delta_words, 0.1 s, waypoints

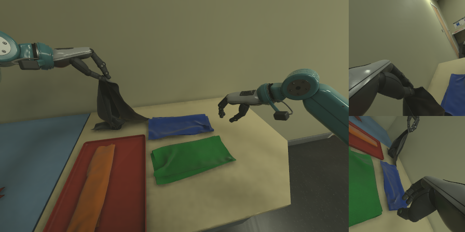R 206 314 382, -10 98 16, -79 -18 58, 22, tips 15 28 125, 21 66 125, 4 65 125. L -238 172 428, 47 85 26, -44 48 -76, 0, tips 14 -38 125, 19 -51 126, 4 -48 126. Base. Head -9 39. Camera 1236, 0 63 78, 100 0 0

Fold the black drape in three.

R down 1 tipaway 0 open 1t500500500i500500501m500500500 L right 2 up 18 near 2 tipnear 1 ccw 2 tipright 1t503475490i500514494m501508496 B500500500 E500500
